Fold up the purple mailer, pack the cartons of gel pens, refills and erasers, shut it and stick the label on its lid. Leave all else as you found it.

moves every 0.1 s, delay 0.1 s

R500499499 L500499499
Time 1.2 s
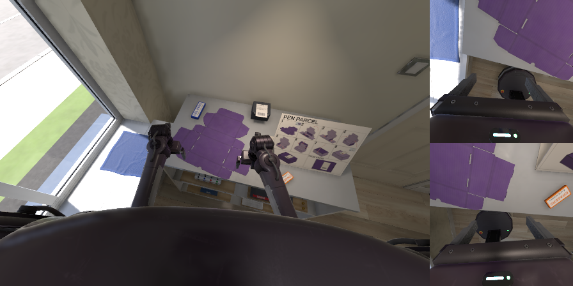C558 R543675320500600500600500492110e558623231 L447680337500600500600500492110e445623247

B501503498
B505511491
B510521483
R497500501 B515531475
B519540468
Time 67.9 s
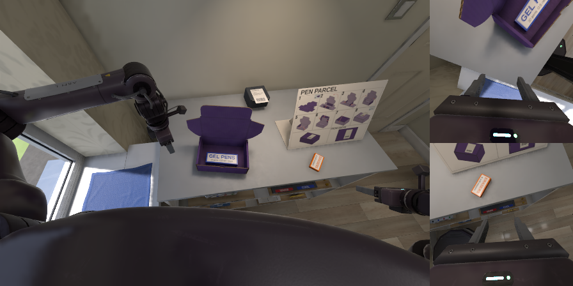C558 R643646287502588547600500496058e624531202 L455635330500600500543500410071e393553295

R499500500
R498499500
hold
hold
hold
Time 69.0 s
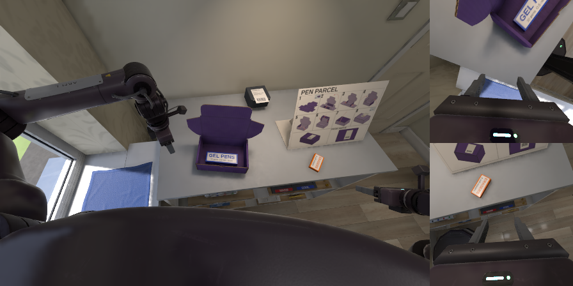C558 R643646287502588547600500495058e624531202 L455635330500600500543500410071e393553295

B490481514
B489479516
B487476518
B485473521
B484470524
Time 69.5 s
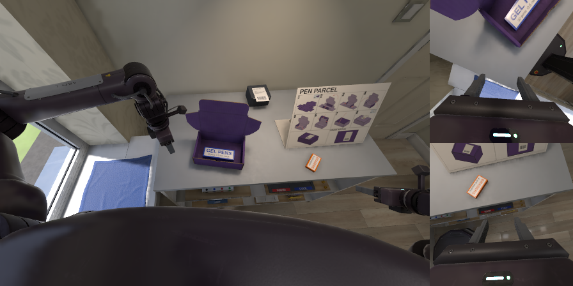C558 R643646287502588547600500495058e624531202 L455635330500600500543500410071e393553295

B483468525
B482465527
B480462529
B479459532
B478457533
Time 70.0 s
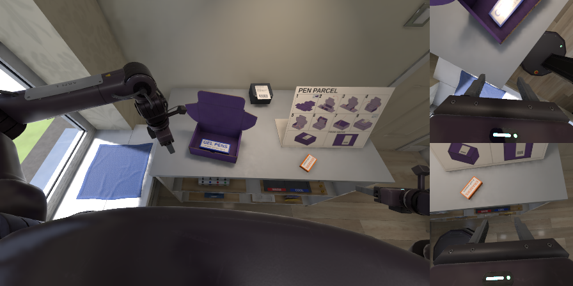C558 R643646287502588547600500495058e624531202 L455635330500600500543500410071e393553295

B476455535
B475453537
B474451539
B474449540
B473447541
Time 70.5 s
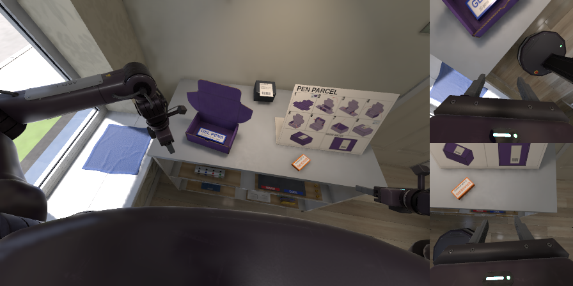C558 R643646287502588547600500495058e624532203 L455635330500600500543500410071e393553295

B472444542
B470443544
B470441545
B470440546
B469439547
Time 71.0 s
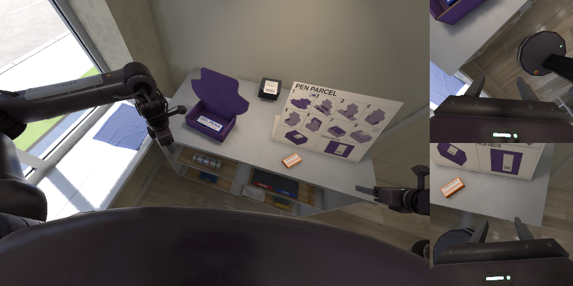C558 R643646287502588547600500495058e624532203 L455635330500600500543500410071e393553295

B468438548
B468436549
B468435550
B467435551
B467435551
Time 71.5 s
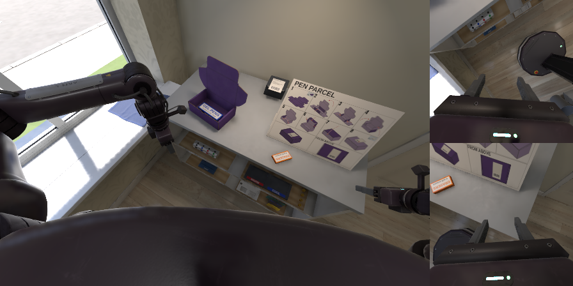C558 R643646287502588547600500495058e624532203 L455635331500600500543500410071e393553295

B467434550
B467434550
B467434551
B467434551
B466433551
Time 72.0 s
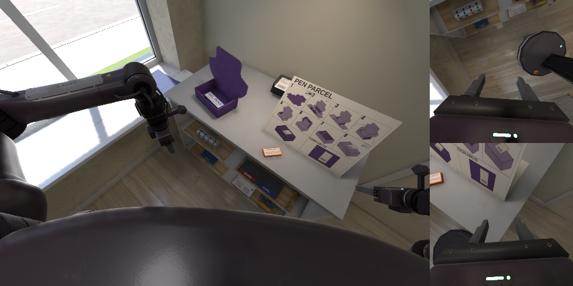C558 R643646288502588547600500495058e624532203 L455635331500600500543500410071e393553295

B467434551
B467435551
B467435550
B468436549
B469437548
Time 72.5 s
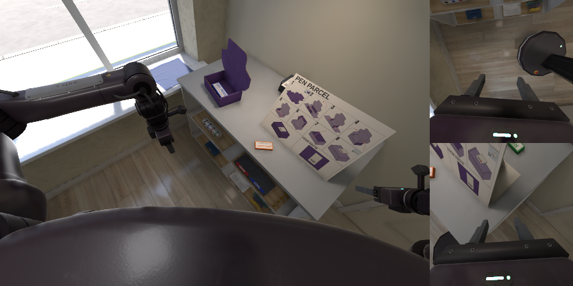C558 R643646288502588547600500495058e624532203 L455635331500600500543500410071e393553295

B469439547
B469440547
B470441546
B471442545
B471443543
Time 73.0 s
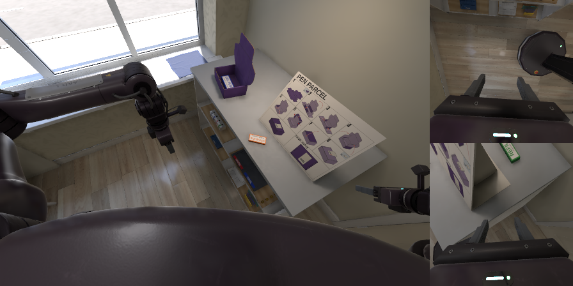C558 R643646288502588547600500496058e624532203 L455635331500600500543500410071e393553295

B472446542
B473448540
B474450539
B475451538
B476454536
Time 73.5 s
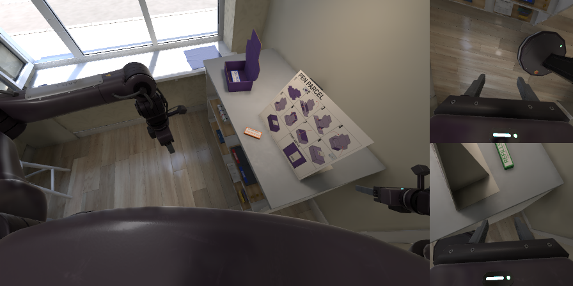C558 R643646288502588547600500496058e624532203 L455635331500600500543500410071e393553295

B477456534
B478459532
B480461530
B481464528
B482466526
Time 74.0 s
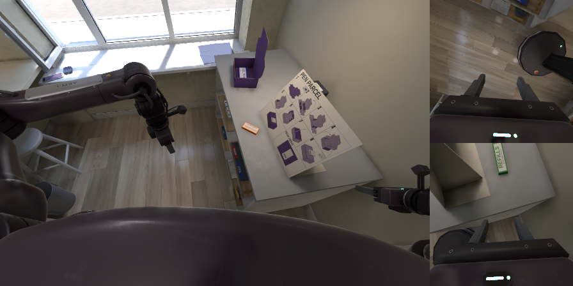C558 R642646288502588547600500495058e624532203 L454635331500600500543500410071e392553295

B483469524
B485472522
B487475520
B488478518
B489481515
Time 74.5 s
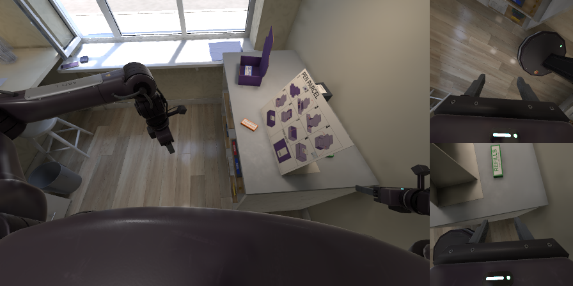C558 R642646288502588547600500495058e623532203 L454635331500600500543500410071e392553295

B491484513
B493486510
B494489508
B496493506
B498496504
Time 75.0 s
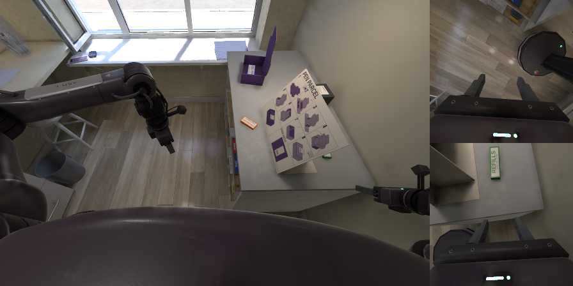C558 R642646287502588547600500495058e624532203 L454635331500600500543500410071e392553295

hold
hold
hold
hold
hold
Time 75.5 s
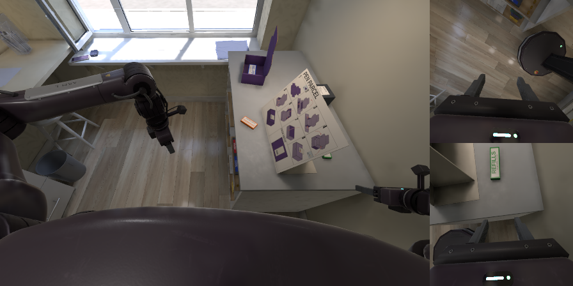C558 R643646287502588547600500495058e624531202 L455635330500600500543500410071e393553295

R500506526
R501513553500501500500
R500516565500502500500
R500515564500502500500
R499513562
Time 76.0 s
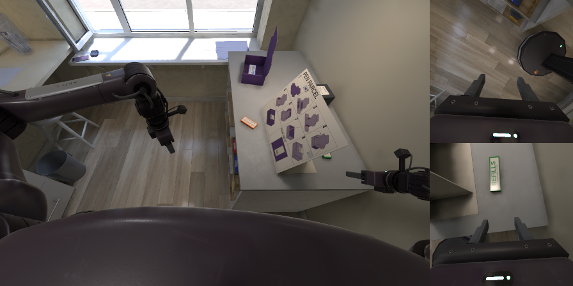C558 R643651306503588547600500494058e630541216 L455635331500600500543500410071e393553295

R498511561501502499500
R496512559
R494512554500501500500
R495507534500501500500
R497501512
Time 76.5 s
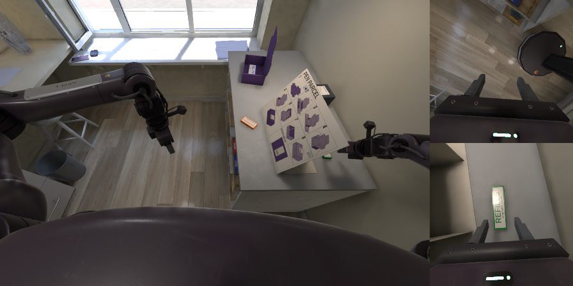C558 R643659340503588547600501492058e630559243 L455635330500600500543500410071e392553295

hold
R499498498
hold
hold
hold
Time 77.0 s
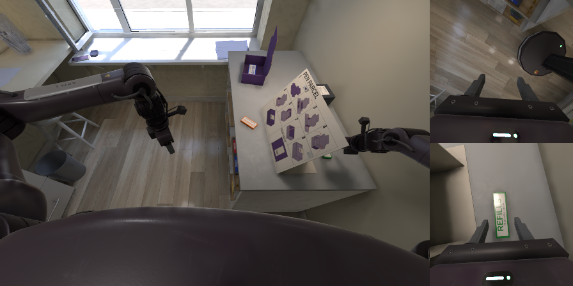C558 R642660343504588547600500491058e629560245 L455635330500600500543500410071e392553295

hold
R500508507500500500496
R501519514e491513525
R500526513e490515527
R500526509
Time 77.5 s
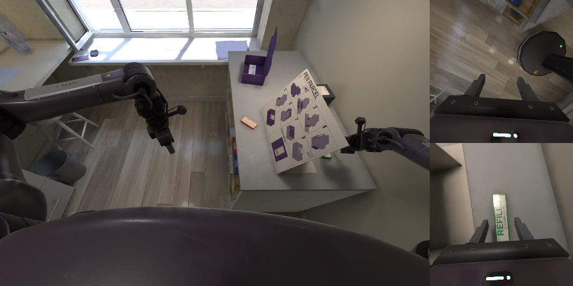C558 R642665346504588547600501491054e628564250 L455635330500600500543500410071e393553295

R499519503
R499510499500501499497
hold
R499500498500500500497
hold
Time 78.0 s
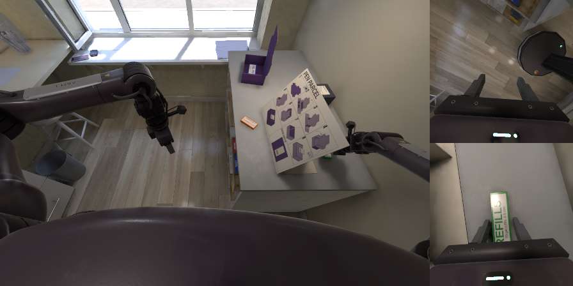C559 R643673349505588547600500490051e625568256 L455635330500600500543500410071e392553294

R499499499500500500497
hold
R499498499500500500497
hold
R499499499500500500497
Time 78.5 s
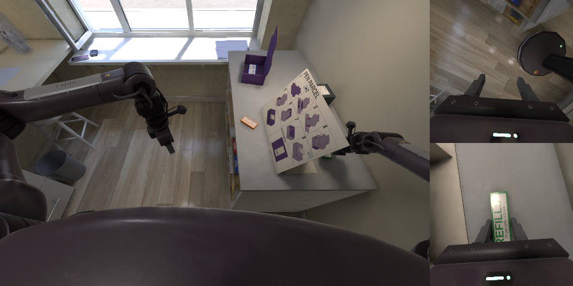C559 R643674349504588547600500491042e625568256 L455635330500600500543500410071e392553294

R499499499
R499499499500500499497
hold
R499499499500500500497
R499499499500500500497
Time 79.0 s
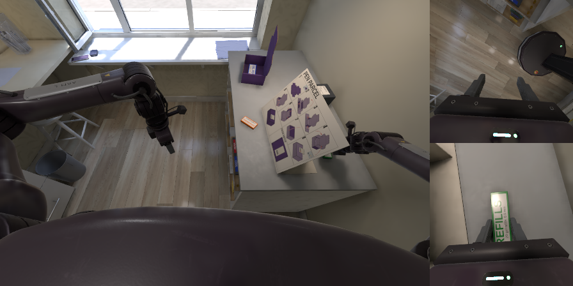C559 R643673349505588546600500491039e625568256 L455635330500600500543500410071e393553294

R499499499500500500497
R499499499500500500497
R499499499500500500497
R500495497500500500497
R503477490500500500497
R508459481501500500497
R513460465501500500497
R515471451500500500497
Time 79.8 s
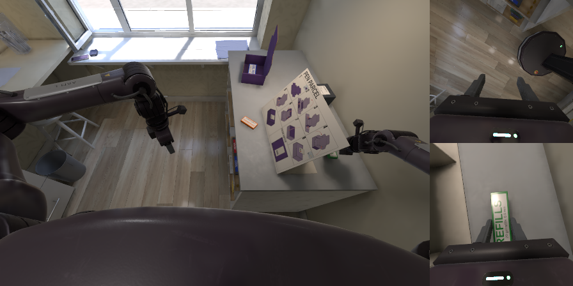C559 R644664344504588547600500491039e628562248 L455635330500600500543500410071e392553294

R510481444500500500497
R502487443500500500497
R495490442500500500497
R491490441500499500497
R490491441500499500497
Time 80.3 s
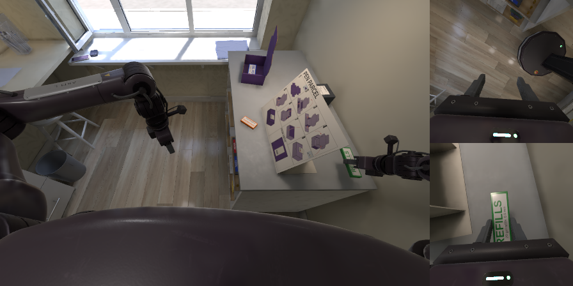C558 R648654315505588547600500490039e631546223 L454635330500600500543500410071e392553295

R490492441500500500497e489475464
R490493440500500501497
R490494445500500501497
R494497466500500500497
R498499490500500500497
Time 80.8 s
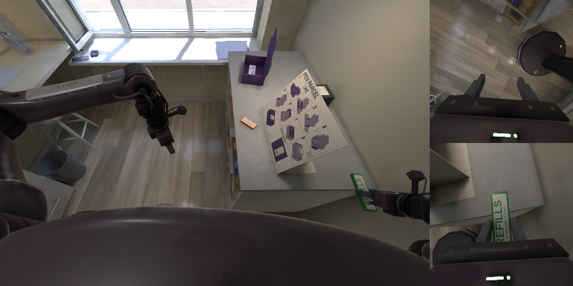C558 R643651283504588547600500490039e624531204 L455636330500600500543500410071e393553295

R499500500500500500497
R499500501500500500497
R499499499500500500497
R499498498500500500497 B501502498
R499498498500500500497 B503505496
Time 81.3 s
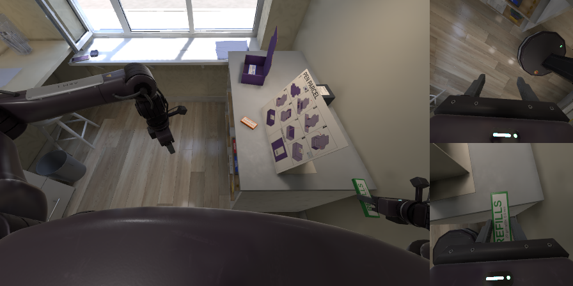C558 R642651280504588547600500490039e623530202 L455636330500600500543500409071e393553295

R498499500500500500497 B505508493
R498499501500500500497 B507511491
R499499500500500500497 B509515488
R499498500500500499497 B510518485
R499498499500500499497 B512521483
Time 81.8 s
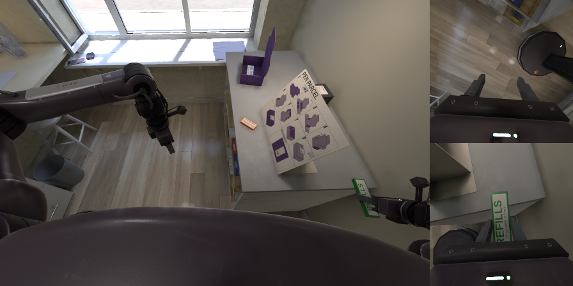C558 R642651281504588547600500490039e623530203 L454636331500600500543500410071e392553295

B514524480
R499499499 B517527477
B518530475
B520533473
R499499499500500500497 B522536470
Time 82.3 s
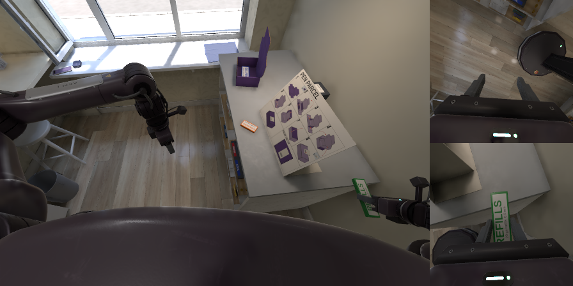C558 R642651281505588547600500490039e623530203 L454636331500600500543500410071e392553295

B523538468
B525541466
B527543464
B528545462
B529547460
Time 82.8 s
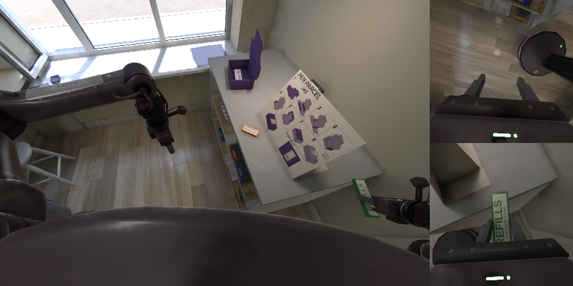C558 R642651281505588547600500490039e623530203 L454636331500600500543500410071e392553296

B531550459
B533552457
R498498500 B534553455
B534554453
B535556453
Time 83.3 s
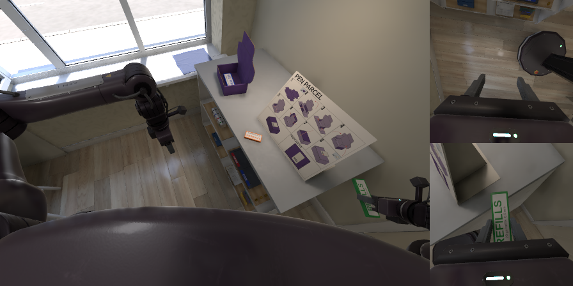C558 R642651281505588547600500490039e624530203 L455636331500600500543500410071e393553296

B536558452
B538559450
B538559449
B538560449
B539561448
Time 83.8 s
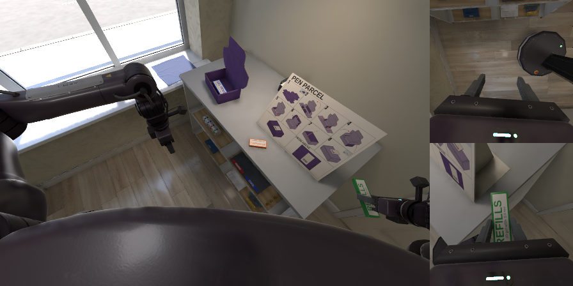C558 R643651281505588547600500490039e624530203 L455636331500600500543500410071e393553296

B540562448
B540562448
B540562447
B540562447
R500500499500500500497 B539562448
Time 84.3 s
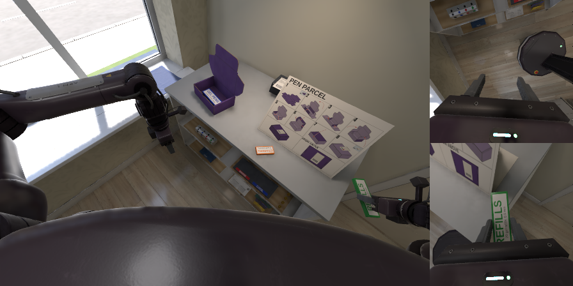C558 R643651281505588547600500490039e624530203 L455636331500600500543500410071e393553295

R500499499500500500497 B539562448
R499499499500500500497 B539561448
R499499499500500500497 B539560448
R499500500500500500497 B538560449
R500500500500500500497 B537559450
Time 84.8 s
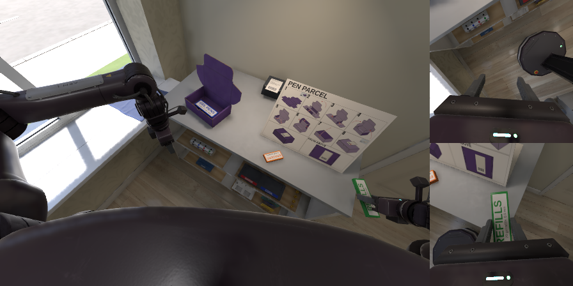C558 R643651281505588546600500490039e624530203 L455636331500600500543500410071e393553296

R500499499501500500497 B537558452
R500499498501500500497 B536557453
R499499499500500500497 B535555453
R499499500500500500497 B534553454
R500499499500500500497 B532551456
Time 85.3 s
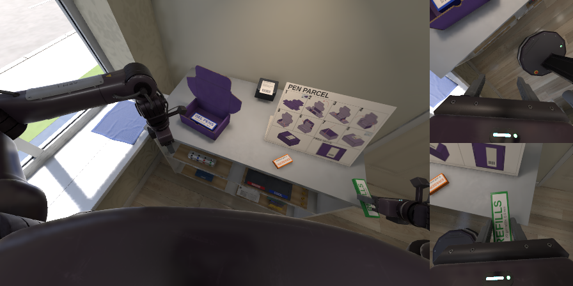C558 R643651280505588547600500490039e624530203 L455636331500600500543500410071e393553295

R500500499500500500497 B531550458
R500499499500500500497 B530548460
R500499499500500500497 B528546462
R500499499500500500497 B527543464
R500499499500500500497 B525541466
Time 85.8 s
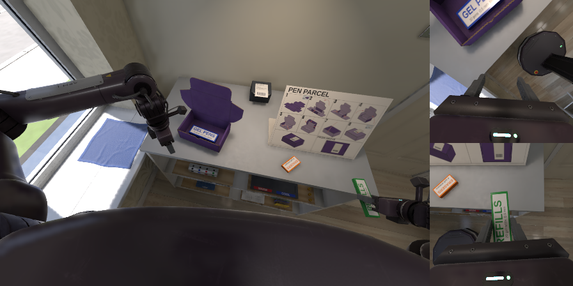C558 R643651280505588547600500490039e624530202 L455636330500600500543500410071e393553295

R500500499500500500497 B524539467
R500500499500500500497 B522536469
R499499499500500500497 B520533472
R500499499500500500497 B518530475
R500499498500500500497 B517528477
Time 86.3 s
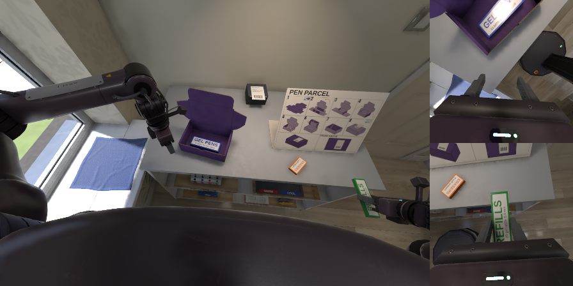C558 R643651280505588546600500490039e624530202 L455636330500600500543500410071e393553295

R500499498501500500497 B515525479
R499499499501500500497 B513522482
R499499499500500500497 B511518485
R500500499500500500497 B509515488
R501500499500500500497 B507512490
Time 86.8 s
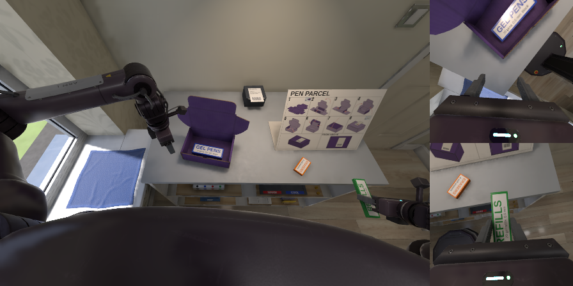C558 R643651280505588547600500490039e624530202 L455636330500600500543500410071e393553295

R500499499500500500497 B505509492
R499499499500500500497 B503506495
R500499499500500500497
R500499499500500500497
R500500499500500500497 B501501499
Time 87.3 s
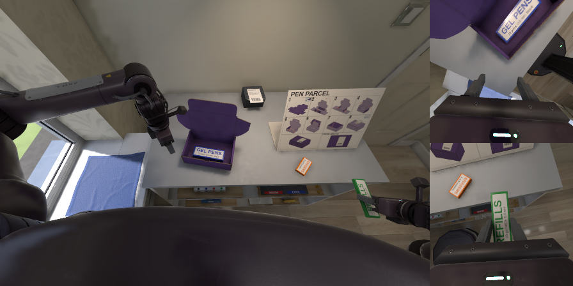C558 R643651280505588547600500490039e624530202 L455636330500600500543500410071e393553295

R499500499500500500497
R498499500500500500497 B502503498
R498498500500500500497 B502504497
R499498499500500500497 B502505496
R499498499501500500497 B503505496
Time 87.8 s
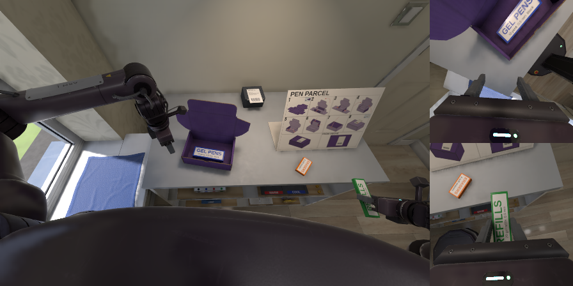C558 R642651281504588546600500490039e623530203 L454636330500600500543500410071e392553295

R499499498501500500497 B503505496
R500499499500500499497 B503506495
R500499500500500499497 B504507494
B505507494
B505507494
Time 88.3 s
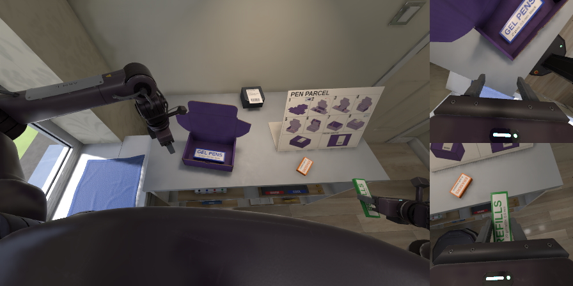C558 R643651281505588547600500490039e623530203 L455636330500600500543500410071e392553295

R498499499500500500497 B504508494
R499499498500500500497 B504509493
R499499498500500500497 B505509493
R499498499500500500497 B506509492
R499499500500500500497 B505509492
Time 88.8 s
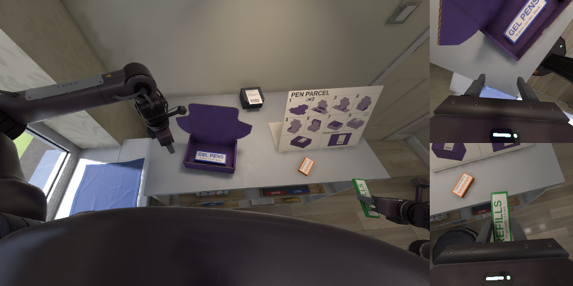C558 R642651280505588547600500490039e623530203 L455636330500600500543500410071e393553295

R499499500500500500497 B505509492
R499499499500500500497 B505509493
R499499498500500500497 B506509493
R499499499500500500497 B505509493
R499499500500500500497 B505508493
